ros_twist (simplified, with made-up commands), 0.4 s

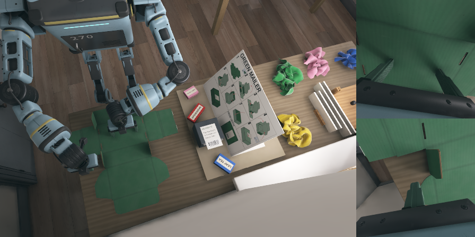R 652 -110 67, 7 0 -100, -5 100 0, 0. L 492 52 16, 11 1 -99, -6 100 0, 104. Base. Camera 862 177 1095, -34 13 -93, 20 98 7

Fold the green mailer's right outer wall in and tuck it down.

right_twist: {linear: {x: 0.012, y: 0.104, z: -0.036}, angular: {x: 0.00, y: -0.05, z: 0.00}}
right_gripper: {position: 0.000}
left_twist: {linear: {x: 0.000, y: 0.000, z: 0.000}, angular: {x: 0.00, y: 0.00, z: 0.00}}
left_gripper: {position: 0.104}
cmd_vel: {linear: {x: 0.000, y: 0.000}, angular: {z: 0.000}}
